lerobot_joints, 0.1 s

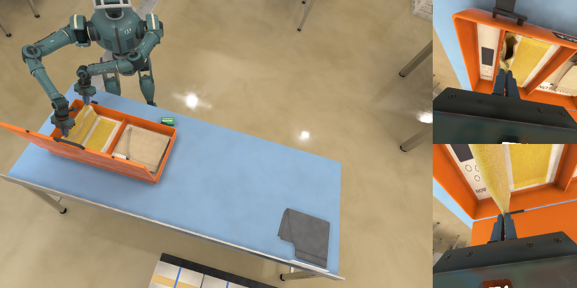R joints 103 44 -121 77 -95 61 -117, 610 -351 181, 32 -17 -93, 46 89 0, 4. L joints 93 -23 -102 71 78 -70 71, 396 -240 183, 31 -17 -94, 46 89 -1, 4. Torso joints 447. Base. Camera 1516 138 1599, -45 22 -87, 21 97 14
{"right_j1.pos": 103.3, "right_j2.pos": 43.9, "right_j3.pos": -121.2, "right_j4.pos": 76.7, "right_j5.pos": -94.9, "right_j6.pos": 60.5, "right_j7.pos": -116.9, "right_grip.pos": 4, "left_j1.pos": 93.5, "left_j2.pos": -23.0, "left_j3.pos": -101.9, "left_j4.pos": 70.9, "left_j5.pos": 78.0, "left_j6.pos": -70.5, "left_j7.pos": 71.1, "left_grip.pos": 4, "t1.pos": 447.2, "forward.pos": 0.0, "left.pos": 0.0, "turn_left.pos": 0.0}

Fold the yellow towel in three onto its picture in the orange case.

{"right_j1.pos": 103.0, "right_j2.pos": 43.1, "right_j3.pos": -121.0, "right_j4.pos": 76.2, "right_j5.pos": -94.8, "right_j6.pos": 60.5, "right_j7.pos": -116.7, "right_grip.pos": 1, "left_j1.pos": 93.2, "left_j2.pos": -22.1, "left_j3.pos": -102.0, "left_j4.pos": 71.3, "left_j5.pos": 78.2, "left_j6.pos": -70.4, "left_j7.pos": 70.5, "left_grip.pos": 1, "t1.pos": 447.2, "forward.pos": 0.0, "left.pos": 0.1, "turn_left.pos": 0.0}
